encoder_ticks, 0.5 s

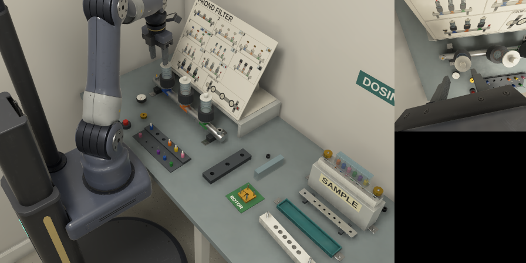R joints -35 30 81 0 70 24, 438 262 989, 0 -1 -100, 19 -98 1, 52. Torso joints 472. Base. Camera -233 -850 1892, 43 57 -70, 79 -61 -1
1652,2385,2967,2044,2839,2320,52,472,0,0,2048

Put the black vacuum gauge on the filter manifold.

1556,2403,3115,2045,2678,1840,52,472,0,0,2048
